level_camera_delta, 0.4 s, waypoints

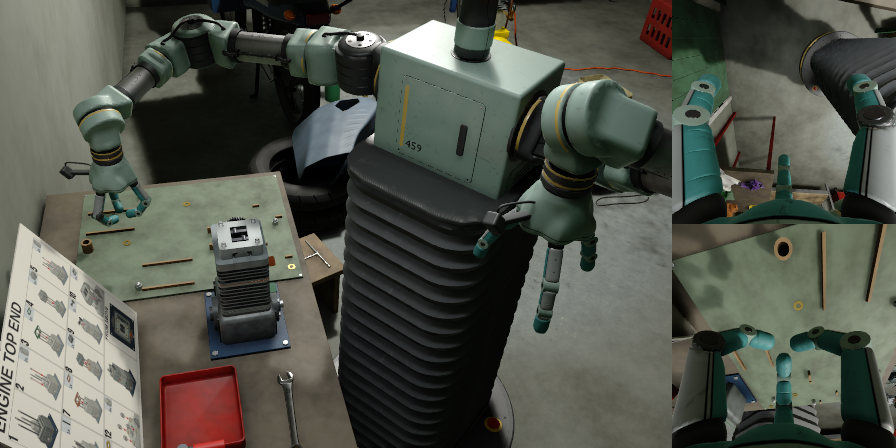R -427 875 1074, 1 100 0, 49 0 87, 19, tips 0 -20 131, 14 8 130, -14 8 131. L 282 585 615, 0 100 0, -78 0 63, 142, tips 0 82 147, 71 -41 147, -71 -41 147. Base. Camera 971, 2 63 77, 100 -3 0

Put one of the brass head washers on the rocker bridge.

R486568526500490501506t500499501i504502502m496502502 L500500500 B500500500
